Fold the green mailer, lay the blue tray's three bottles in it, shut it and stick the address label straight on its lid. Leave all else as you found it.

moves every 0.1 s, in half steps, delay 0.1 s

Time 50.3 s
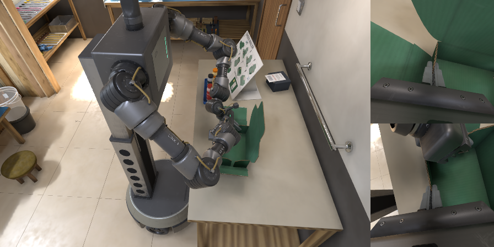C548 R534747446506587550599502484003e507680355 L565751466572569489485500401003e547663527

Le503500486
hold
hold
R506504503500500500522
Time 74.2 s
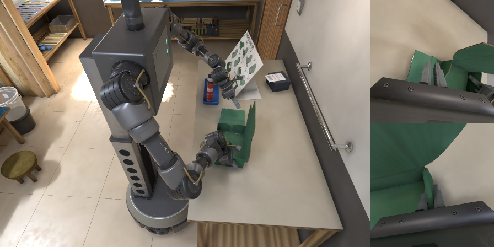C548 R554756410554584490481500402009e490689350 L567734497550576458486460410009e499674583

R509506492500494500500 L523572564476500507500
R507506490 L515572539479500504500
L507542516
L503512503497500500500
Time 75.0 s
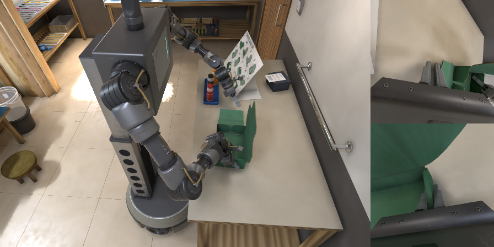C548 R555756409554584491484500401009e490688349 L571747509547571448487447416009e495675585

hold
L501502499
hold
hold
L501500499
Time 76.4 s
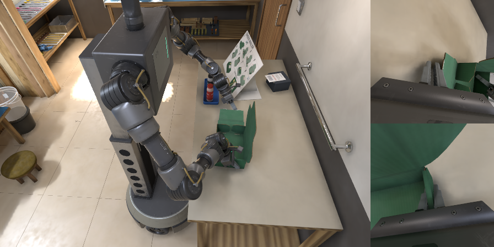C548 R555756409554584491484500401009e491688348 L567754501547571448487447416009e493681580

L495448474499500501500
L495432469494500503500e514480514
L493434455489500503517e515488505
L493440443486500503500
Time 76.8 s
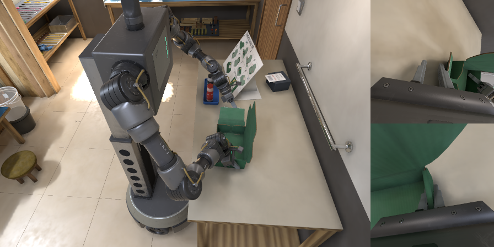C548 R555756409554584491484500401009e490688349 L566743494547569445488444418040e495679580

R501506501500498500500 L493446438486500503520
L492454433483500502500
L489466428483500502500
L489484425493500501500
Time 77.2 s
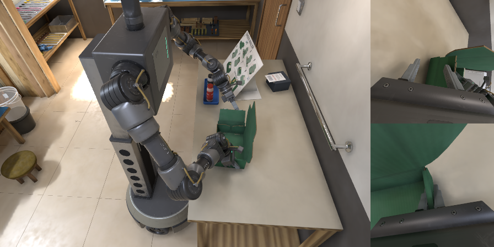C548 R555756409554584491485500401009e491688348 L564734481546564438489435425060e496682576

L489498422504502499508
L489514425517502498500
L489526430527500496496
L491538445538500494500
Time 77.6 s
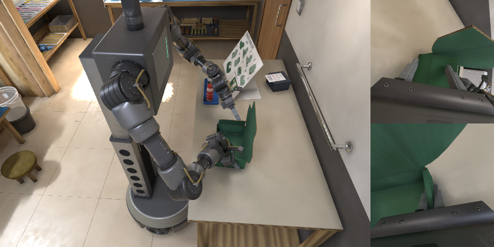C548 R555756409554584491485500401009e491688348 L562736466546568444488442419064e499690564

L495544460545500493490e526530423
L496544476551500493500e530522427
L499544490554500493491e537512434
L500540497554500493500e547500442
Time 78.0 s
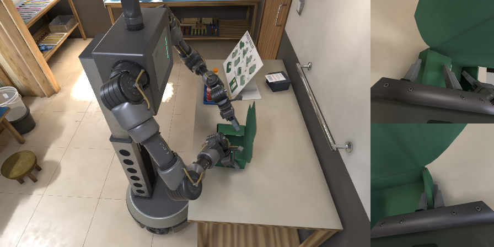C548 R555756409554584491485499401009e490688349 L561744461551580469486472405046e505695550

L500542503550500494493
L501554504537500495500
L500564500523500498500
L501552501
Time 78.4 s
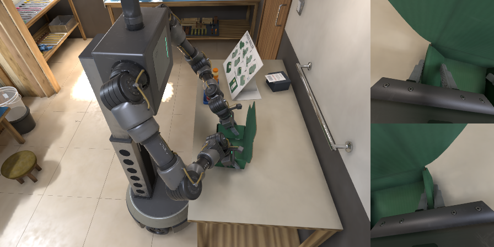C548 R555756409554584491485500401009e490688349 L561753461554584491485499401040e515692541

L501524504503500500476
L504506510
R500504503 L501502510
L503506514
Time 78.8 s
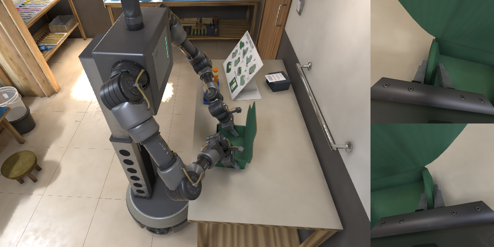C548 R555756409554584491485500401009e490688348 L561755463554584491485499401025e515692541

L502508517501500501490
L504510516504500502490
L504510513504500502490
L503510511506500500490
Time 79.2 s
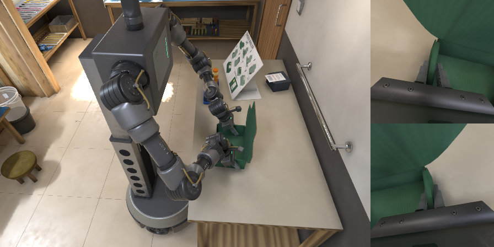C548 R555756409554584491485500401009e490688349 L561755464554584490485498401019e515692543

L503510509506500500490
L503510509506500500491
hold
hold
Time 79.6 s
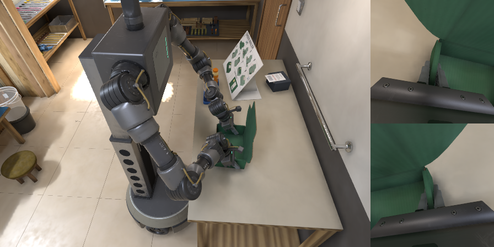C548 R555756409554584491485500401009e490688349 L561755464554584491485499401013e515692543

hold
L501510504501500501495
L501508504
L500504508
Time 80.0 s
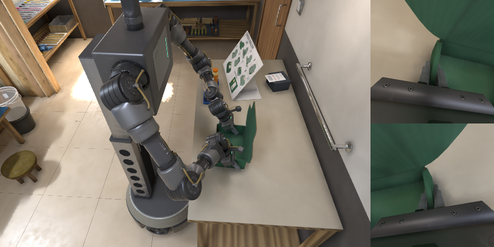C548 R555756409554584491485500401009e490688349 L561755464554584491485499401011e515692543

L500502508501498501490
hold
L501504504500500500497
L500508503
L500510503
hold
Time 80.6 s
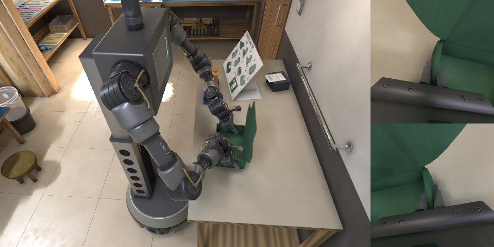C548 R555756409554584492485500401009e490688349 L561755465554584492485500401009e515692543

hold
hold
L500510503500500500506
hold
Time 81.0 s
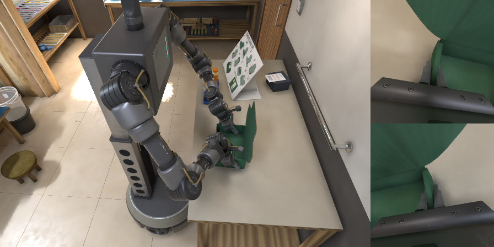C548 R555756409554584492485500401009e490688349 L561755465554584492485500401009e515692543

hold
hold
L500512503500500500509
L500516503
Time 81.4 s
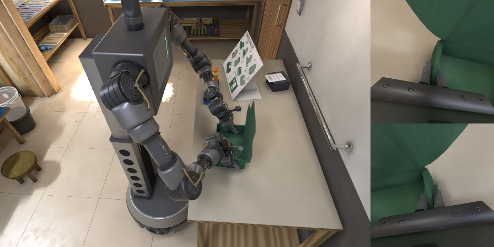C548 R555756409554584492485500401009e490688349 L561756465554584492485500401010e514692543

L501518504
L501520504
L501520504
L503522503
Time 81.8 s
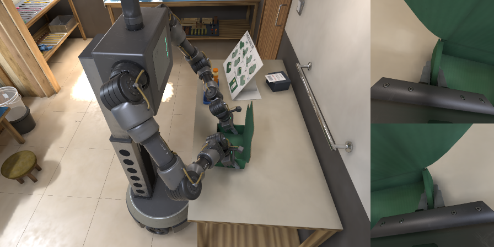C548 R555756409554584492485500401009e490688349 L561756465552585492485499401010e513693543

L503522503
L503524503500500494510
L503524503500500494504
hold
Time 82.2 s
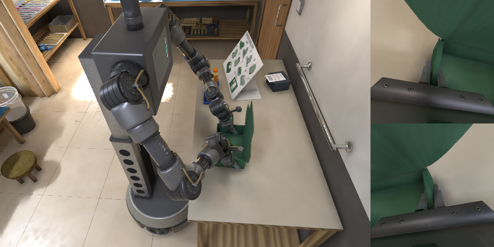C548 R555756409554584492485500401009e490688349 L561757465552585492485500401010e512693543

hold
L504522504499500493497
hold
hold
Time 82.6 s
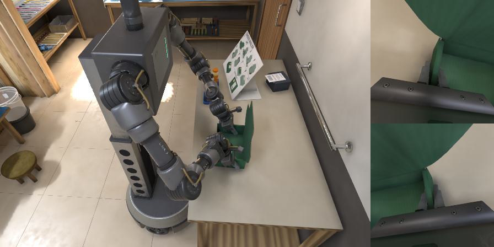C548 R555756409554584492485500401009e490688349 L561757465551586492485499401015e512694543

L504522504499500493497
L506520503
L506508503
L506496503
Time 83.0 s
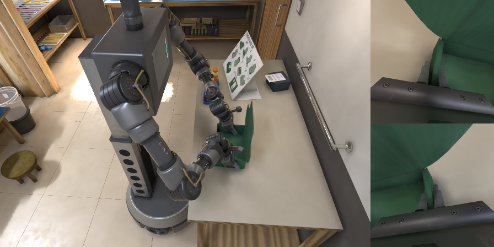C548 R555756409554584492485500401009e490688349 L561757465551586492485499401013e512694543

L506494503
L504496502499500493500
hold
hold
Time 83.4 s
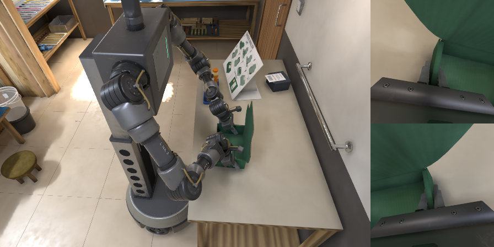C548 R555756409554584492485500401009e490688349 L561756465553585492486500401013e513693543

hold
R501504499500500497517 L503500503500500497513
hold
hold
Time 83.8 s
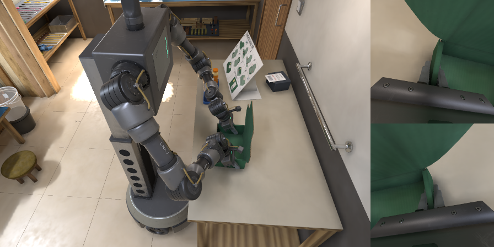C548 R555756409554584492485500401012e490688348 L561756466554584492486500401020e514692544

hold
hold
hold
R493480501 L494472500
R482434504 L482420501
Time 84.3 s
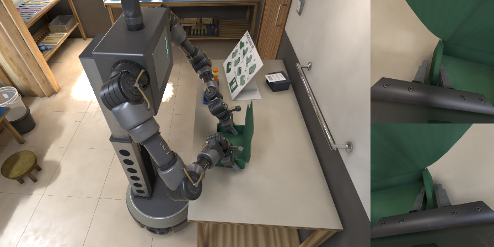C548 R555755409554584492485500401026e490688348 L561756466554584493486500401026e514692544

R473392506501498499500 L471382511499502501500
R469374502502492496500 L467376529497502500500
R472398488503484492500 L475406555494500500500
R484440477507472487500 L491448572494498500500
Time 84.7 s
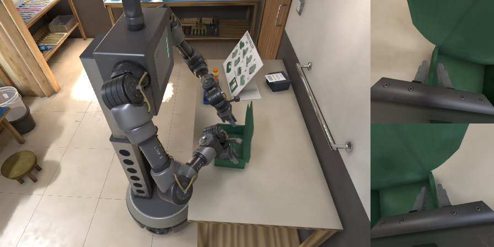C548 R550736410555583495489501401026e474696350 L556734469553584490485498401026e500697549

R495474469510462485500e485444395 L502484581493500501500
R498488469512460483500e503420376 L508498578493500501540
R496492470510468487500e497432401 L499502568496498498540
R492496480509474489500e479460440 L492500555499498496539
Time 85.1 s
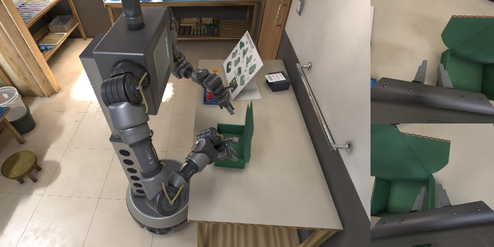C548 R548730405562577514513508401026e471685331 L555731484552584486485493401037e471705544

R495494486507478490500 L493498548499498493500
R499496490506480492500 L493502545e424508462
R499496487506480492500 L496498542497498494500e410514409
R498498483506480492500 L495496538496496496500e406516338
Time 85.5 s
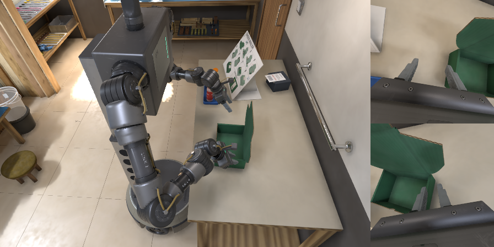C548 R547729402564572527528511405026e467680324 L554731493555582485485492401068e456707535

R493498479506478492500 L485500539499496496500e426502333
R495496483507476490500 L469508540502496493500e424488412
R499494484509472489500 L459510544503494489500e414480491
R499490487509472489500 L455506549503492486500e410474528
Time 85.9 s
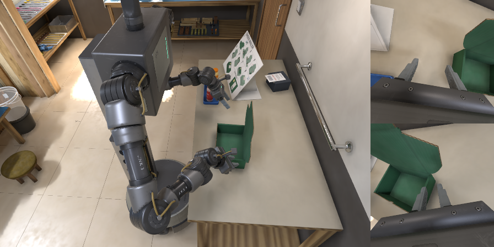C548 R547729398563567540543513411026e463675318 L550731499559579486487492401068e441705516

R497490486509472489500 L454504544503492486500e416470511
R499488479510466487508 L447506543503490483500e405462497
R508482470515452481500 L422510555505486476500e373438486
R520472469518436475500 L398512573506484466500e347410488
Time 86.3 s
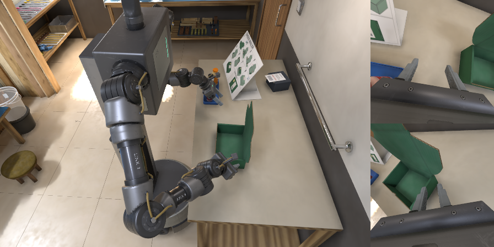C548 R546726395558558557563513423031e463668312 L540732508568573491492495400068e422698518

R532460475520428472500 L386510587508482462500e350394500
R543452481520428472500 L396508597506482463500
R553448486522428474500 L430504617505484468500
R554450490520436475500 L461500618501488475500
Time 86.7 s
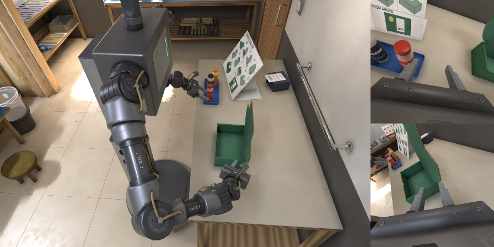C548 R553719390532540586593506462034e479662313 L519734525583555503504500400068e398679522

R537466495513462485500 L487498576499494484500
hold
hold
hold
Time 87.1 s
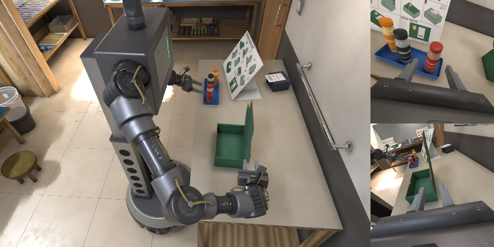C548 R559713389515531594599499485034e490659317 L516734539588547507508499400068e396677528

hold
hold
L504502504
R501498504 L503502506
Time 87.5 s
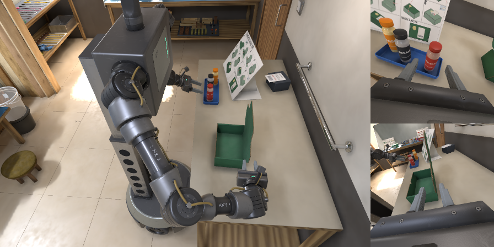C548 R559713388515531594599499485034e490659317 L516734538588547507508500400068e396677528

hold
hold
hold
hold
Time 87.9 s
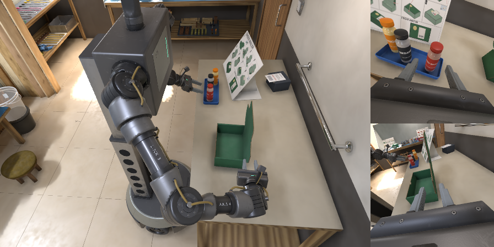C548 R559713389515531594599499485034e490659317 L516734539588547507508500400068e397677528

L528528498
R500500500 L555552497
L568554499
L559540501501500501468
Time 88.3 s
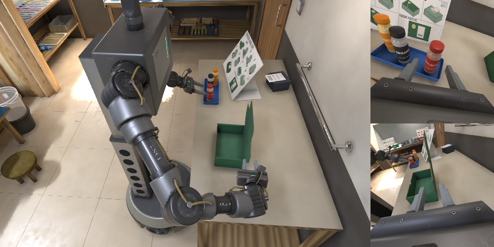C548 R559713389515531594599499485034e490659317 L523740539588547507508500400068e405685528

L534522501
hold
hold
hold
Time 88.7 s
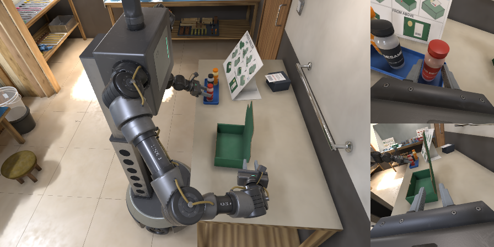C548 R559713389515531594599499485034e490659317 L529744539588547507508500400041e409688528

hold
L501494501
L497470500
L496446493499502501500
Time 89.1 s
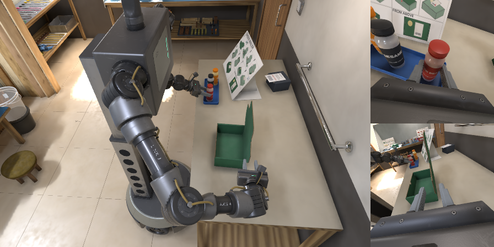C548 R559713389515531594599499485034e490659317 L529744539588547507508500400040e408688529

L512440466497506511500
L537450434495512521500
L560468409495516530500
L573482397495518535500
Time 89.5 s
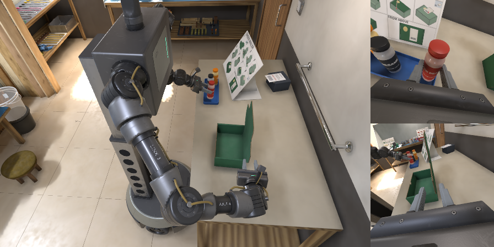C548 R559713389515531594599499485034e490659317 L532733531583556502503498400040e412691529

L577492390495518538500
L572492393494518537500
L550494419495514527500
L528496451497510517500
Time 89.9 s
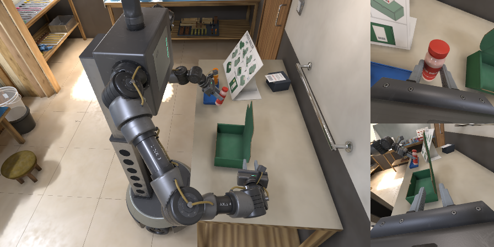C548 R559713388515531594599499485034e490659317 L547731510567574490492494401040e437703529

L513498468497506511500
L512498472496506510500
L513498468496506510500
L515500469497506511500e614504549
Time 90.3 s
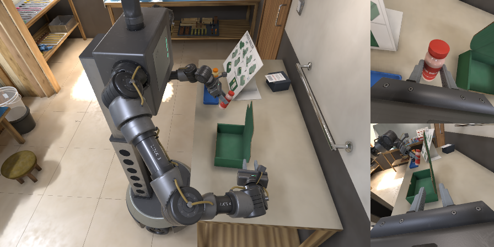C548 R559713389515531594599499485034e490659317 L551730503560579486488491401040e451705538

L515502466497506511500e634502535
L516500471497506511500e651492536
L515496464493508510500e667460579
L505500473493508513500e666426613
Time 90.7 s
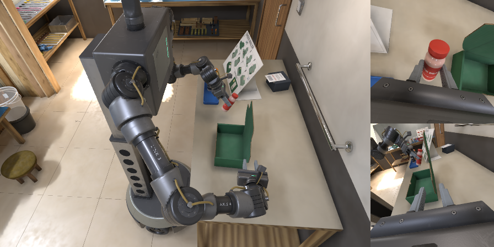C548 R559713389515531594599499485034e490659317 L554729496555582482485488402040e479703548

L496506482494508517500e637424596
L493504481493506518500e601442553
L496498473491508517500e575460520
L496494467491508514500e561470508
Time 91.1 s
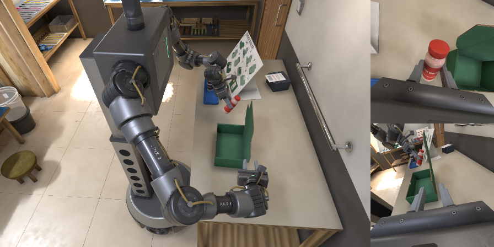C548 R559713389515531594599499485034e490659318 L555729491546585475481482403040e500691561

L498492460491510514500e558472500
L493488435485514522500e574468487
L485484403480518531500e594458471
L481488379484516532500e610454444
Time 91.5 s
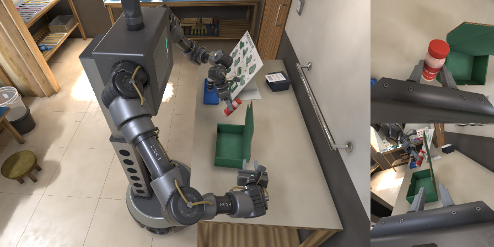C548 R559713389515531594599499485034e490659317 L554727481533588465477472407040e515685558

L480494367492510527500e615450418
L480500364501504521500e613446395
L479504365505500520500e605438378
L479506368508500517500e593432369
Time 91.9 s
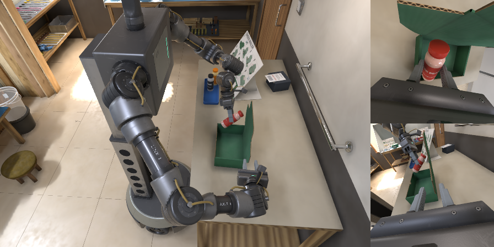C548 R559713389515531594599499485034e490659317 L550727455515590460477464409040e537674539

L482504371507500516500e570438361
L482504371507500516500e540458357
L481504377507500516500
L485502418
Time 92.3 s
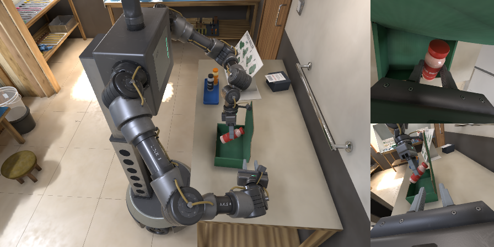C548 R559713389515531594599499485034e490659317 L547729430505594465482467408040e546665511

hold
L499498499
hold
hold
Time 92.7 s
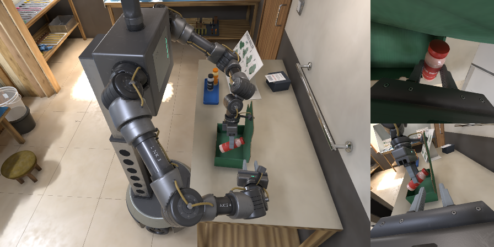C548 R559713389515531594599499485034e490659317 L546729422503594466482467407040e546665506

hold
hold
L497498497
L496496498
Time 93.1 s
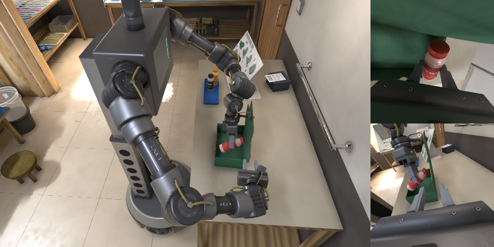C548 R559713388515531594599499485034e490659317 L546729422503594466482467407040e546665506

hold
hold
hold
L508540500508498503500
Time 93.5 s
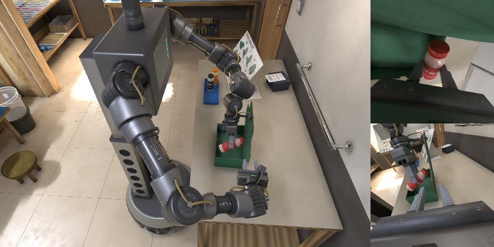C548 R559713389515531594599499485034e490659317 L545728422503594466482467407040e546665506

L517578500517496503500
L517594500518494505500
L513578499514496503500
L507564502508498500500
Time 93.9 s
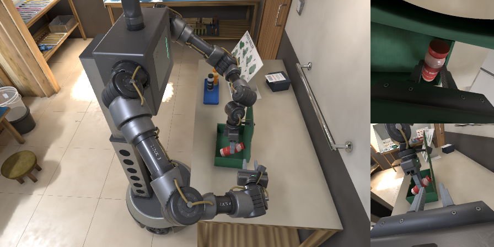C548 R559713389515531594599499485034e490659317 L548742422501597475486476404040e542668498

L503554503507500499500
L501548501
L503546503504500499512
L501530501
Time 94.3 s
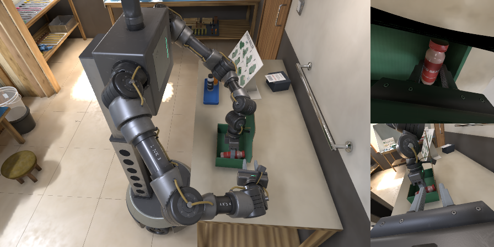C548 R559713389515531594599499485034e490659317 L549753422501598480486480403040e539671495

L500514500
hold
L500494500
L497462500497500500500e515484513
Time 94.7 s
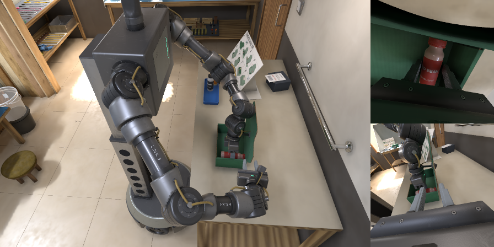C548 R559713389515531594599499485034e490659317 L549756422501598481486481403052e539672494

L494426503493500498500e528476529
L493398515486502497500
L492392535480502494500
L498410571479504490500
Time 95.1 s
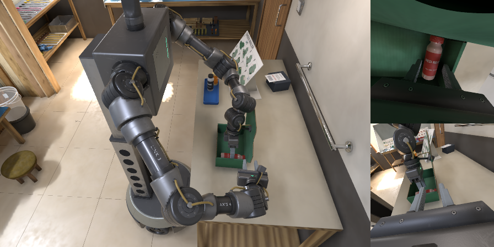C548 R559713388515531594599499485034e490659317 L548741424502597474485475404052e544668505

L506438602481504485500
L513462626485502484500
L517476636488502484500e481492665
L518482638490502484500
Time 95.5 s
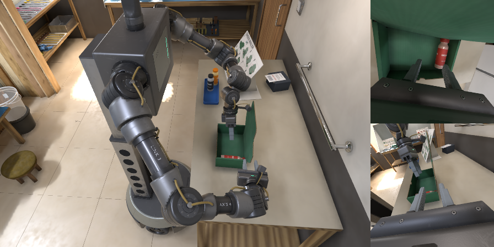C548 R559713389515531594599499485034e490659317 L549729444511592463480465408052e543667535

L518484638493502484500
L517488639498498480500
L518494638502496479500
L520502642509490478500
